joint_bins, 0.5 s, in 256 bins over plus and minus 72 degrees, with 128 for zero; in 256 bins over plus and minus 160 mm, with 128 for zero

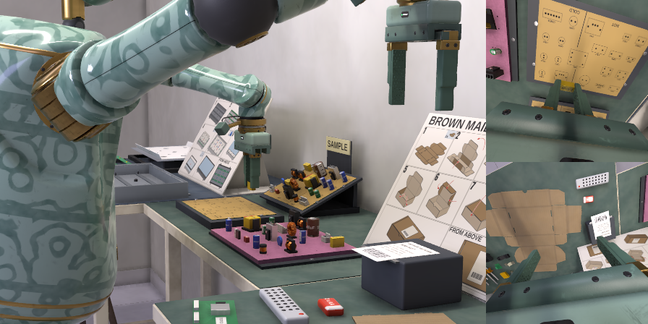R joints 139 58 -109 78 -126 138 147, 508 -425 322, 0 0 -100, 0 100 0, 110. L joints 118 58 -119 96 123 -89 68, 518 353 84, 1 0 -100, -10 99 0, 24. Torso joints 265. Base. Camera 26 -1262 374, 28 95 -14, 96 -28 0

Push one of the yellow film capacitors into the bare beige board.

128 128 128 128 128 128 128 255 122 142 130 109 127 128 97 1 128 128 128 128
